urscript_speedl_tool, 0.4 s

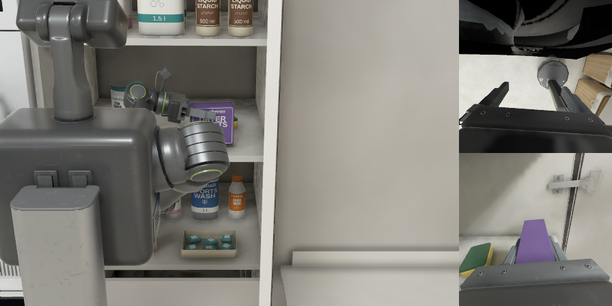R -50 444 1523, 97 23 12, 13 0 -99, 49. L -608 480 1257, 0 100 0, 100 0 1, 110. Camera 1788, 0 35 94, 100 -1 0

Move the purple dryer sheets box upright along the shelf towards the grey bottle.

speedl(in_tool([0.033, -0.035, 0.151, 0.41, -0.01, -0.08]), a=5) # right
rq_move(145) # right
speedl(in_tool([0.000, 0.003, -0.001, 0.00, 0.00, 0.00]), a=5) # left
rq_move(0) # left
